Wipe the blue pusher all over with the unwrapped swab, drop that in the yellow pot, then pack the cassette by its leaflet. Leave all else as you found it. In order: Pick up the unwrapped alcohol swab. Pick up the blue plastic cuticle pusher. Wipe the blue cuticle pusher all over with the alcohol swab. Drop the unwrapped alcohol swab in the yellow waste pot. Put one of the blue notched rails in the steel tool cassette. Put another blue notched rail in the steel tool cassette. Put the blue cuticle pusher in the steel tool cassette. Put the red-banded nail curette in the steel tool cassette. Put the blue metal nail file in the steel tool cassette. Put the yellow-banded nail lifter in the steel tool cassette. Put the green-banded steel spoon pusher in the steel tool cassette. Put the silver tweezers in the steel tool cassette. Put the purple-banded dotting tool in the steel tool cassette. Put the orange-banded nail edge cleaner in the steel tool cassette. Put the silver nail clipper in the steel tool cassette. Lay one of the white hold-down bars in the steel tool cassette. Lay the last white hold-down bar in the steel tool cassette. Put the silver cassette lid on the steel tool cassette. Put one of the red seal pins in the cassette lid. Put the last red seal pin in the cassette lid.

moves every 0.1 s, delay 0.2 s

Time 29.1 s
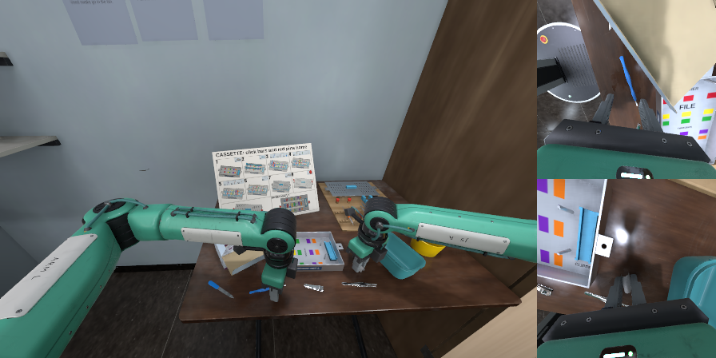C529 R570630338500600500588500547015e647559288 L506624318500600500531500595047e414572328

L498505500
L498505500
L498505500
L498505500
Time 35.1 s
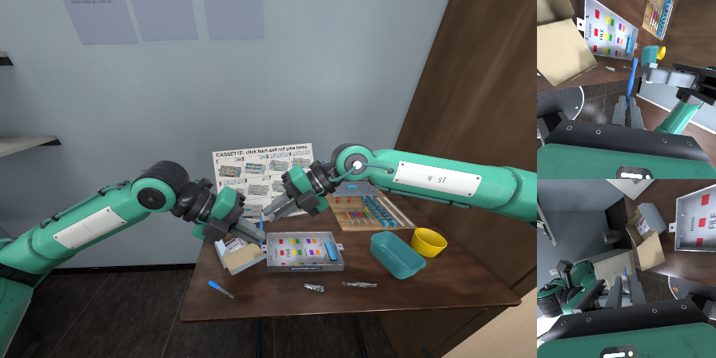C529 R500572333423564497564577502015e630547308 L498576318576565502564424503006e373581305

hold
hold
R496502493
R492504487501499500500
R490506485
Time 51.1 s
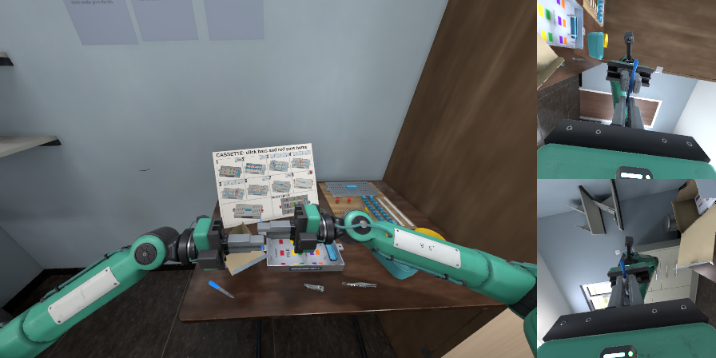C529 R494575325400500497500600500008e635592297 L499575316600499503499400500006e368615279

hold
R499499500499500495500 L501500499500500506500
R499500500499500489500 L501500499499500512500
R500500500500500483500 L500500498499500517500e492462523
R500501499501500480500e500437514 L500501498499500520500
R500501499501500477500 L500500499499500523500
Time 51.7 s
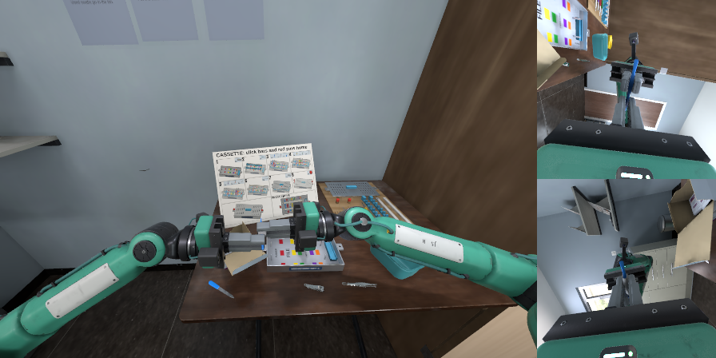C529 R494575325400505497505600500008e636585299 L499575316600505503505400500006e366610282

R501501500501500476508 L499500499499500524500
R502501500501501477500 L499500499499500523500
R502501500501501478500 L500500499499500522500
R501501499501500481500 L501499498499500518500
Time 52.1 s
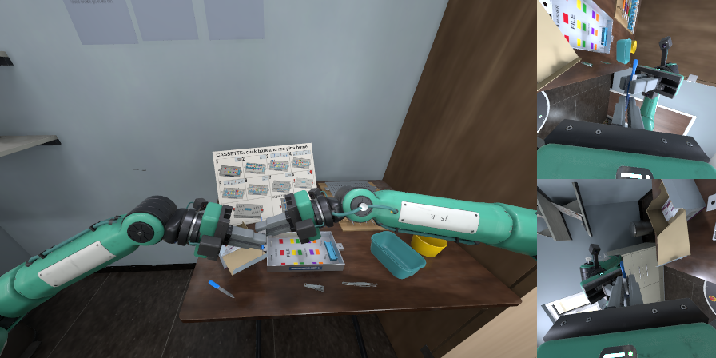C529 R494576325408538496538592501009e635559305 L499575316592538503538408502006e366593294

R500501499500500485508 L500499498500500514500
R500500502500500492500 L500499499500501508500
R499500504500500497508 L500499499500501503500
R499500506
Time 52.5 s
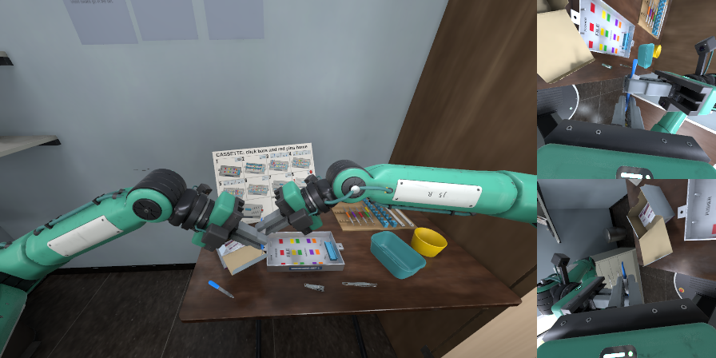C529 R495576325420560498560580502008e629545308 L499576316580560503560420503006e372581304

R499499508
R500499510
R500499509e498501502 L501499497
R499499508500500501508
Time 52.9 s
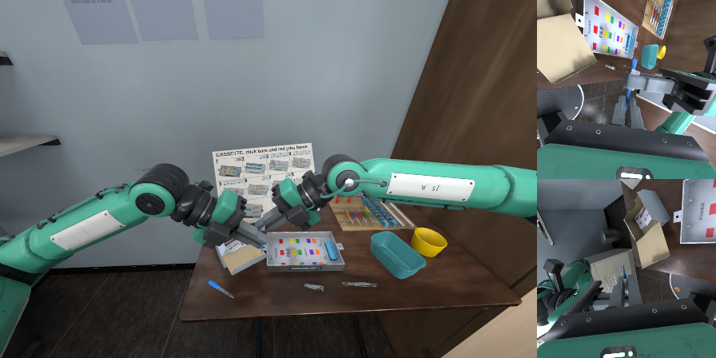C529 R494577328424565497564576501007e627544310 L498576316576564503564424502006e372579305

R499499505
R500499500501500500508
R500499495
R500499490500500500508
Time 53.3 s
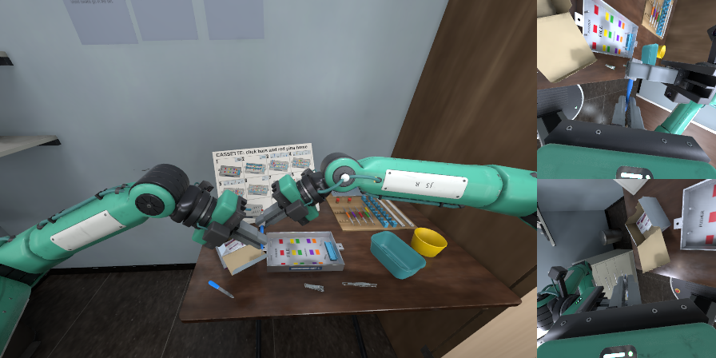C529 R494577332423564497564577501005e627545310 L499576316577564502564423502006e372580305

R500499487
R500499485
R500500485
R500500486500499500508
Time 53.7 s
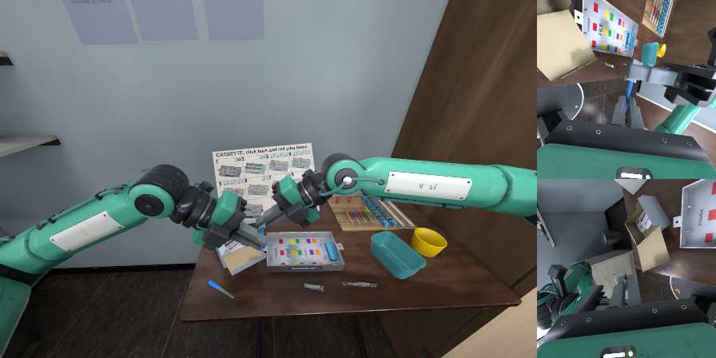C529 R495577329423564498564577501006e627544309 L499576315577564501564423502006e373580305

R499500488
R499499491
hold
hold
